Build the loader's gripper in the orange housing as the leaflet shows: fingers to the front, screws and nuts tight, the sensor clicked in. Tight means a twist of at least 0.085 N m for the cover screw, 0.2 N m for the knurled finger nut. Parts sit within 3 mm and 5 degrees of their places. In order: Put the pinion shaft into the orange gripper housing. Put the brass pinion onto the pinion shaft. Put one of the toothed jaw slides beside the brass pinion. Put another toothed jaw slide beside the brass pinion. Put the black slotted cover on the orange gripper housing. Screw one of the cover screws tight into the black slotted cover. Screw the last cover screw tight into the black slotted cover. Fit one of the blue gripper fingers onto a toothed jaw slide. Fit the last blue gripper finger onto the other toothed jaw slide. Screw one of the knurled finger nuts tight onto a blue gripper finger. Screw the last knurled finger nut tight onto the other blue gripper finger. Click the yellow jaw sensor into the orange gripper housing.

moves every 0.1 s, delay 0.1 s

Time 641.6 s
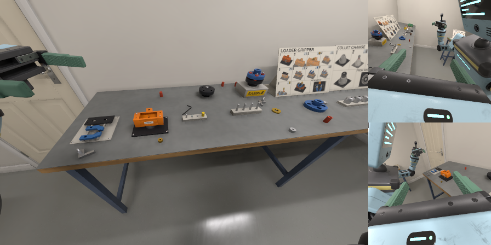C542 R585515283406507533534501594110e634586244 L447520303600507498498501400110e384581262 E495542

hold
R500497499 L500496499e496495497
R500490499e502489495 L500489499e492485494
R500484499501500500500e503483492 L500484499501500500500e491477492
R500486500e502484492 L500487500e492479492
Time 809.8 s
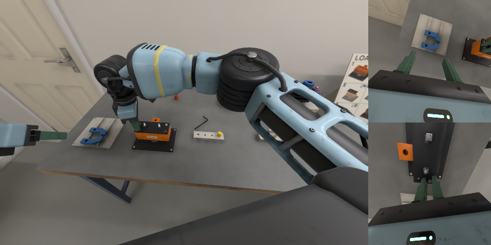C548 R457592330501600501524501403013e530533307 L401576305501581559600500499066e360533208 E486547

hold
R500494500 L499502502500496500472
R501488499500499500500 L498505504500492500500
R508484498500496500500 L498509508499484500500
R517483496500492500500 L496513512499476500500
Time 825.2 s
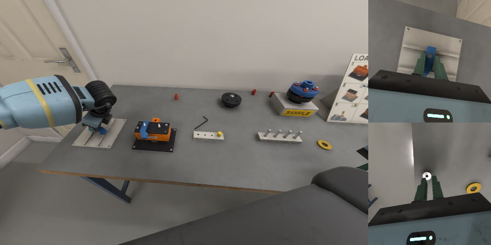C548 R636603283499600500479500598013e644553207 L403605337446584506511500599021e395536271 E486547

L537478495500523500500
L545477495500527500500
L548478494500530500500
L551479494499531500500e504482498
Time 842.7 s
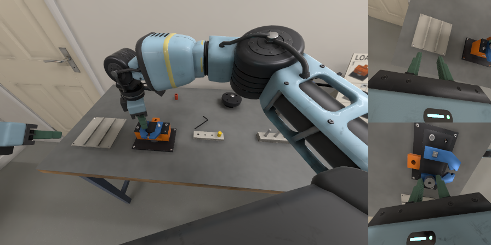C548 R463589332500600501540501408031e536525308 L401575305501581559600500499038e360534208 E486547

R500500500500446500500
R500499500501446501500
R500500500500446501500
R500500500500446501500
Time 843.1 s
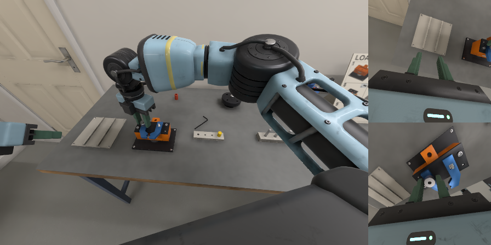C548 R463588331501600501597500474031e537529309 L401575305501581559600500499038e360534208 E486547

R500500501501447501500
R500500501501447501500
R500500500500446500500e498502500
R500500500500446500500
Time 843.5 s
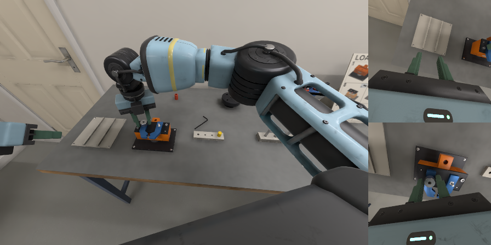C548 R463589332500600501586499550031e537531310 L401575305501581559600500499038e360534208 E486547

R500499500501447501500
R500500500501447501500
R500500500500458500500
R500500500500479500500
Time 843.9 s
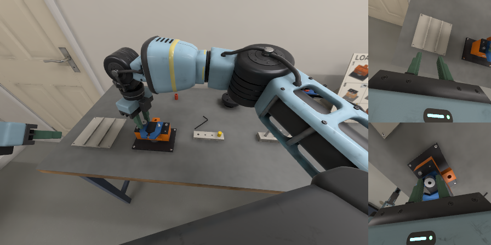C548 R464588332500600501535499594031e537532310 L401575305501581559600500499038e360534208 E486547

hold
hold
hold
R500500500500478500500
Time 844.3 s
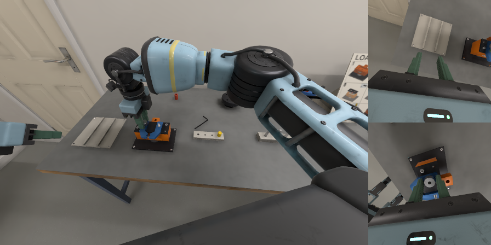C548 R464588332500600501517499599031e537532310 L401575305501581559600500499038e360534208 E486547

R500500500500456500500
R500501500500447500500
R500500500500447501500
R500500500500446501500e501500500
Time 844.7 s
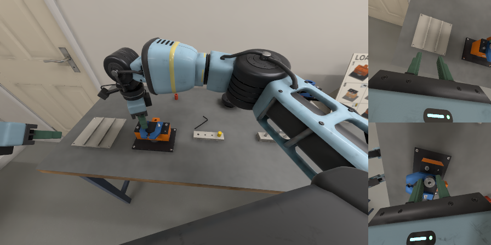C548 R464588332501600500449500586031e537534311 L401575305501581559600500499038e360534208 E486547

R500500500501446500500
R500500500501447500500
R500501499500447500500
R500500500500446501500
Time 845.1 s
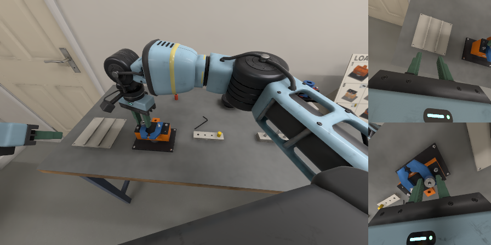C548 R464589332501600501403501524031e537535311 L401576306501581559600500499038e360534208 E486547

R500499500500446501500
R500499500500447500500
R500500500501447500500
R500500500501446501500
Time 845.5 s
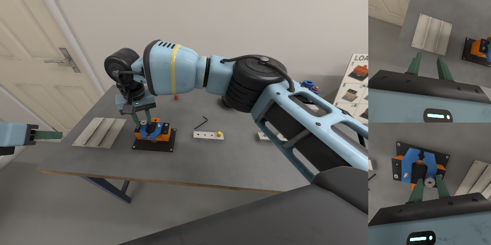C548 R464589332501600501415501447031e537537311 L401575306501581559600500499038e360534208 E486547

R500500500500450500500
R500500500500468500500
hold
hold
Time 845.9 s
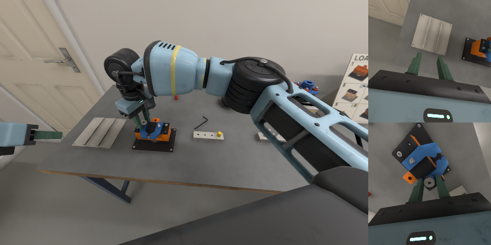C548 R464589332500600501449501414031e537537311 L401575306501581559600500499038e360534208 E486547

hold
R500500500500500500469
hold
hold
hold
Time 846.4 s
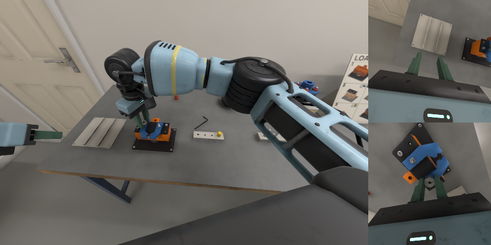C548 R464589332500600501449501414024e537537311 L401575306501581559600500499038e360534208 E486547

R500500500500512500500
R500500500500532499500
R500500500500547499500
R500500500500552500500e500495500
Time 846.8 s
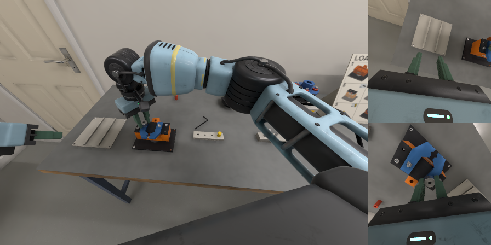C548 R464589332501600501420501441024e537537311 L401575306501581559600500499038e360534208 E486547

R500500500499553500500
R500500500499553500500
R500500500499553499500
R499500500500552499500
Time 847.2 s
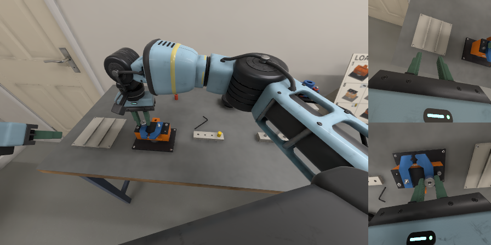C548 R464589332501600501401501515024e537535311 L401575305501581559600500499038e360534208 E486547

R499500500500552500500
R499500500500553500500
R500500500499553500500
R500500500499553500500
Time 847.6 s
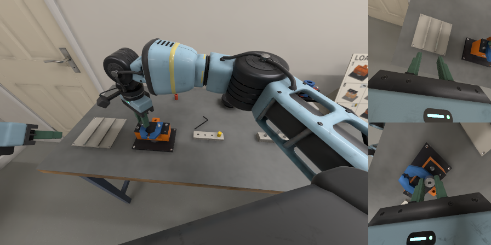C548 R463589332501600501432500574024e537535311 L401575305501581559600500499038e360534208 E486547

R500500500499553500500e501493499
R500500500499553499500
R500500500500541499500
R500500500500520500500
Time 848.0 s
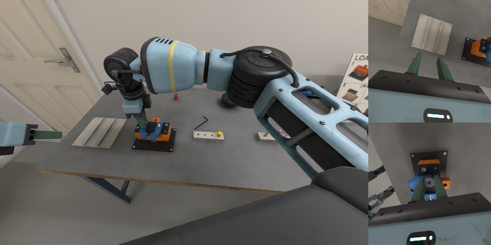C548 R463589332501600501507499600024e537532310 L401575305501581559600500499038e360534208 E486547

hold
hold
R500500500500521500500
R500500500499543499500
